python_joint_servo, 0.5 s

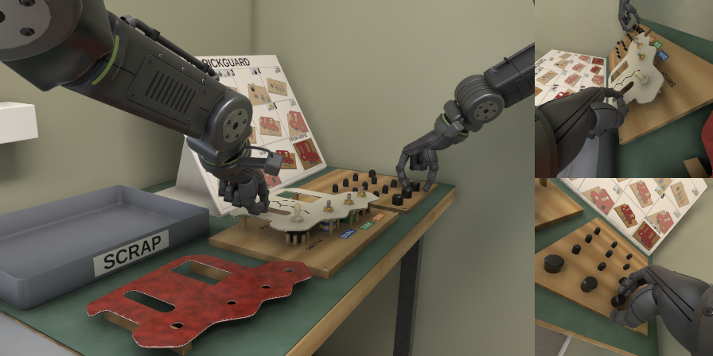R joints 56 64 -95 93 34 -26 54, 502 -328 8, 0 0 -100, 98 19 0, 30, tips 13 18 104, 20 60 105, 5 60 105, -9 34 55, -18 33 50. L joints 57 48 -95 104 39 -30 19, 468 110 31, 14 3 -99, -55 83 -6, 0, tips 28 -66 80, 24 -96 100, 5 -33 54, -8 -32 50, -19 -32 46. Torso joints 851. Base. Camera -69 461 273, 78 -57 -26, -59 -81 1
right.servo_j([0.981, 1.116, -1.665, 1.625, 0.600, -0.457, 0.937])
right.gripper.move(0.030)
right.move_thumb(0.013, 0.018, 0.104)
right.move_index(0.020, 0.060, 0.105)
right.move_middle(0.005, 0.060, 0.105)
right.move_ring(-0.009, 0.034, 0.055)
right.move_little(-0.018, 0.033, 0.050)
left.servo_j([0.992, 0.842, -1.653, 1.822, 0.674, -0.526, 0.328])
left.gripper.move(0.000)
left.move_thumb(0.028, -0.066, 0.080)
left.move_index(0.024, -0.096, 0.100)
left.move_middle(0.005, -0.033, 0.054)
left.move_ring(-0.008, -0.032, 0.050)
left.move_little(-0.019, -0.032, 0.046)
torso.move(0.851)
base.move(0.000, 0.000, 0.000)

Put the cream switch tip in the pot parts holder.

right.servo_j([1.036, 1.159, -1.667, 1.697, 0.668, -0.506, 0.887])
right.move_thumb(0.013, 0.019, 0.105)
right.move_index(0.020, 0.061, 0.105)
left.servo_j([1.002, 0.814, -1.677, 1.795, 0.693, -0.569, 0.313])
left.move_thumb(0.027, -0.066, 0.080)
left.move_index(0.026, -0.071, 0.106)
left.move_ring(-0.008, -0.032, 0.049)
left.move_little(-0.018, -0.032, 0.046)
torso.move(0.850)
